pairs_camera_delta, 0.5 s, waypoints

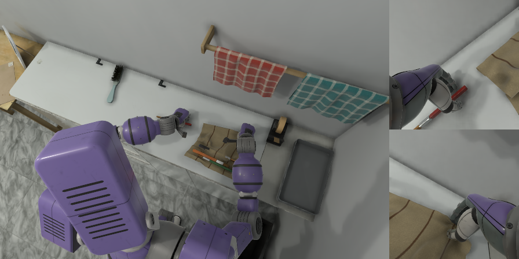R 221 31 1198, -5 31 95, 40 -86 30, 25, tips 15 27 124, 21 67 125, 4 67 125, -13 67 121. L -51 -33 1257, 7 35 94, -40 87 -29, 31, tips 15 -24 124, 21 -70 125, 4 -70 125, -13 -71 121. Base. Camera 1965, -8 -36 -93

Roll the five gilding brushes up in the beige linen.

R: position x=-2 y=-6 z=-31 rotation rx=+0.9 ry=-0.1 rz=+0.0 grip=+1 thumb thumb_x=+0 thumb_y=+0 thumb_z=+1 index index_x=+0 index_y=+0 index_z=+0 middle middle_x=+0 middle_y=+0 middle_z=+0 ring ring_x=+0 ring_y=+0 ring_z=+0 | L: position x=+4 y=-3 z=-41 rotation rx=+0.2 ry=+0.7 rz=-0.9 grip=+1 thumb thumb_x=+0 thumb_y=+0 thumb_z=+0 index index_x=+0 index_y=+0 index_z=+0 middle middle_x=+0 middle_y=+0 middle_z=+0 ring ring_x=+0 ring_y=+1 ring_z=+0 | base forward=+0 left=+0 turn_left=+0.0
